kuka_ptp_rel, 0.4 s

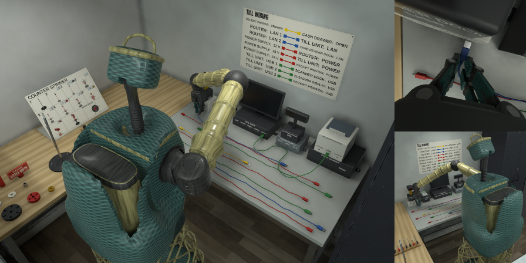R joints 103 -8 52 68 -65 -58 72, 807 250 43, 8 0 -100, -9 -100 -1, 13. Torso joints 679. Base. Camera -584 -715 1314, 62 44 -65, 56 -83 -3

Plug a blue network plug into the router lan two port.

PTP_REL {A1 -1.13, A2 -0.39, A3 0.13, A4 -3.40, A5 0.67, A6 -1.06, A7 -2.57}
GRIP(6.7)
